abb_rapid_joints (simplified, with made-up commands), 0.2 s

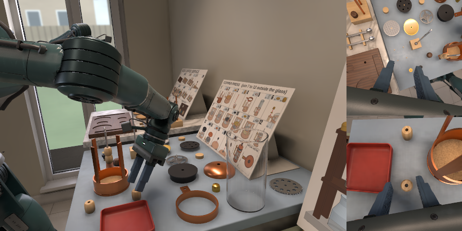R joints 81 19 -110 74 -73 89 -143, 407 -126 52, -49 -14 -86, -27 96 0, 44. L joints 126 86 -107 134 -83 78 20, 367 283 310, 37 -21 -91, -50 -87 0, 38. Torso joints 437. Base. Camera 367 -678 367, 26 93 -24, 96 -29 -6
T_ROB_R: MoveAbsJ [80.8,19.4,-110.4,74.1,-72.6,89.4,-143.4], v10, fine, tool0;
T_ROB_R: g_MoveTo 44.3;
T_ROB_L: MoveAbsJ [126.3,85.9,-107.0,134.3,-83.0,78.5,19.9], v10, fine, tool0;
T_ROB_L: g_MoveTo 38.1;
Set_torso [437.1];
Set_base [0.0,0.0,0.0];

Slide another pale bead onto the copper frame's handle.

T_ROB_R: MoveAbsJ [79.4,18.8,-110.8,72.9,-73.4,88.3,-143.8], v80, fine, tool0;
Set_base [0.2,0.1,0.0];
